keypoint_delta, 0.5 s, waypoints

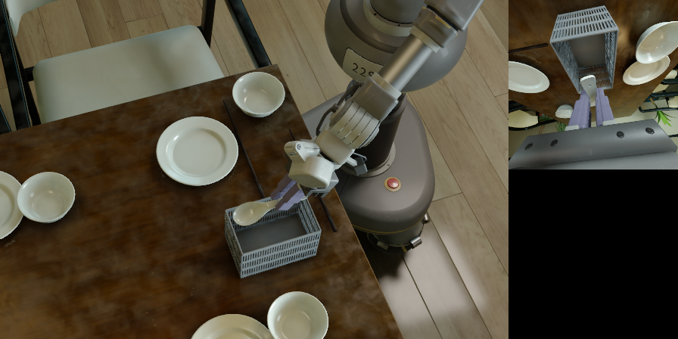R 107 1383 777, -50 84 -21, 36 -2 -93, 14. Camera 1563, 3 85 52, 100 -4 0

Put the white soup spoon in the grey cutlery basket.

R498544493531517504520518530
